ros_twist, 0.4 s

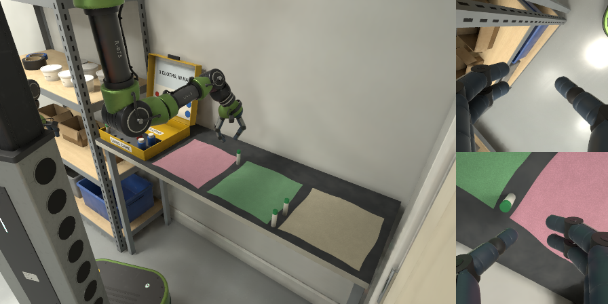R 427 -431 119, 0 1 -100, -37 93 1, 31, tips 0 -24 145, 12 23 147, -12 24 146. L 269 250 82, 47 8 -88, -87 -15 -48, 50, tips 0 34 145, 12 -32 147, -12 -32 147. Base. Camera -578 -662 718, 82 19 -54, 24 -97 2

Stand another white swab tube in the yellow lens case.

right_twist: {linear: {x: -0.005, y: -0.066, z: -0.050}, angular: {x: -0.01, y: 0.00, z: -0.10}}
right_gripper: {position: 0.031}
right_thumb: {thumb_x: 0.000, thumb_y: 0.000, thumb_z: 0.000}
right_index: {index_x: 0.000, index_y: 0.000, index_z: 0.000}
right_middle: {middle_x: 0.000, middle_y: 0.000, middle_z: 0.000}
left_twist: {linear: {x: 0.000, y: 0.000, z: 0.000}, angular: {x: 0.00, y: 0.00, z: 0.00}}
left_gripper: {position: 0.050}
left_thumb: {thumb_x: 0.000, thumb_y: 0.000, thumb_z: 0.000}
left_index: {index_x: 0.000, index_y: 0.000, index_z: 0.000}
left_middle: {middle_x: 0.000, middle_y: 0.000, middle_z: 0.000}
cmd_vel: {linear: {x: 0.000, y: 0.000}, angular: {z: 0.000}}
